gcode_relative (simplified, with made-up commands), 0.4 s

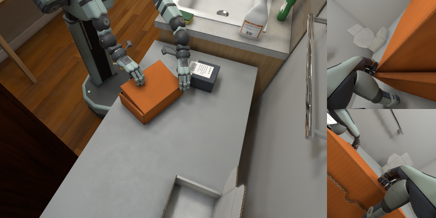R 604 -176 114, 40 -3 -91, 91 -6 41, 66, tips 7 -12 102, 18 65 105, 3 67 105, -10 63 102. L 727 -31 58, 23 -22 -95, -69 65 -31, 66, tips 13 0 105, 18 -78 105, 3 -78 105, -10 -79 102. Base. Camera 1063 -526 773, -36 40 -84, 74 67 0

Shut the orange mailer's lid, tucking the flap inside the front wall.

T1 G91 G1 X-4.3 Y-0.1 Z-12.9 A0.2 B3.1 C0.0 S65.7
T1 M100 (index) 0.0 1.2 0.5
T2 G91 G1 X0.0 Y0.0 Z0.0 A0.0 B0.0 C0.0 S65.0
